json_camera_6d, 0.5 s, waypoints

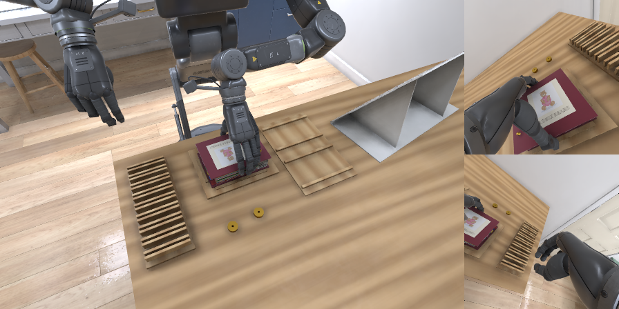R -251 -86 524, 0 62 79, 31 75 -59, 10, tips 15 34 124, 24 59 125, 7 59 125, -10 40 66, -22 39 60. L 1 -7 664, -10 63 77, -40 -74 55, 96, tips 15 21 118, 21 -119 117, 4 -125 117, -13 -117 116, -28 -109 99. Base. Camera 556, 0 -62 -79
{"right": {"position": [-0.251, -0.086, 0.524], "rotation": [0.952, -0.244, 0.187, 0.307, 0.748, -0.588], "gripper": 0.010, "thumb": [0.015, 0.034, 0.124], "index": [0.024, 0.059, 0.125], "middle": [0.007, 0.059, 0.125], "ring": [-0.010, 0.040, 0.066], "little": [-0.022, 0.039, 0.060]}, "left": {"position": [0.001, -0.007, 0.664], "rotation": [-0.914, 0.254, -0.318, -0.395, -0.737, 0.548], "gripper": 0.096, "thumb": [0.015, 0.021, 0.118], "index": [0.021, -0.119, 0.117], "middle": [0.004, -0.125, 0.117], "ring": [-0.013, -0.117, 0.116], "little": [-0.028, -0.109, 0.099]}, "base": [0.000, 0.000, 0.000]}

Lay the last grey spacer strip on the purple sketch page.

{"right": {"position": [-0.251, -0.087, 0.524], "rotation": [0.952, -0.244, 0.186, 0.307, 0.748, -0.588], "gripper": 0.010, "thumb": [0.016, 0.034, 0.125], "index": [0.024, 0.059, 0.125], "middle": [0.007, 0.060, 0.125], "ring": [-0.010, 0.040, 0.066], "little": [-0.021, 0.039, 0.059]}, "left": {"position": [0.001, -0.018, 0.650], "rotation": [-0.914, 0.254, -0.318, -0.395, -0.737, 0.548], "gripper": 0.096, "thumb": [0.014, 0.032, 0.110], "index": [0.021, -0.128, 0.109], "middle": [0.004, -0.131, 0.109], "ring": [-0.013, -0.128, 0.107], "little": [-0.029, -0.122, 0.087]}, "base": [0.000, 0.000, 0.001]}
